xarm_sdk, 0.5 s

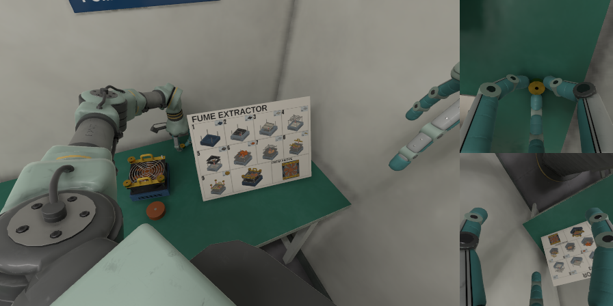R 448 -56 433, 0 0 -100, 0 100 0, 142, tips 0 -82 147, 71 41 147, -71 41 147. L 472 613 18, 0 0 -100, -3 100 0, 24, tips 0 20 147, 18 -11 147, -16 -9 147. Base. Head 38 46. Camera 90 52 645, 54 43 -72, 62 -79 0
right.set_servo_cartesian([448.4, -55.9, 432.7, 180.0, -0.1, 179.8])
right.set_gripper_position(850)
right.move_thumb(0.0, -81.8, 146.7)
right.move_index(70.7, 40.8, 146.7)
right.move_middle(-70.7, 40.8, 146.7)
left.set_servo_cartesian([471.8, 613.0, 18.4, 180.0, 0.1, -178.4])
left.set_gripper_position(143)
left.move_thumb(0.0, 20.3, 146.7)
left.move_index(17.9, -10.6, 146.9)
left.move_middle(-16.5, -9.3, 146.7)
base.move(0.0, 0.0, 0.0)
head.move(38.0, 46.1)

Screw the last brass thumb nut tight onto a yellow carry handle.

right.set_servo_cartesian([448.3, -55.8, 432.7, 180.0, -0.2, 179.8])
left.set_servo_cartesian([471.6, 612.9, 27.5, 180.0, 0.1, -178.4])
left.set_gripper_position(27)
left.move_thumb(0.0, 13.3, 143.3)
left.move_index(8.7, -4.7, 142.5)
left.move_middle(-6.8, -4.3, 142.1)
base.move(0.3, 0.1, 0.0)
